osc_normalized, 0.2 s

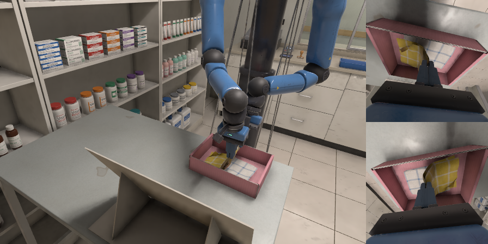R 432 77 918, -14 4 -99, -4 -100 -3, 2. L 350 83 918, 34 -5 -94, 4 100 -4, 5. Base. Camera 1128 246 1439, -76 -41 -50, -49 87 4

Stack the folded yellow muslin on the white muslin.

[0.000, 0.028, -0.029, 0.002, 0.014, 0.001, 1.00, -0.001, 0.034, -0.029, 0.000, 0.000, 0.000, 0.85, 0.000, 0.000, 0.000]
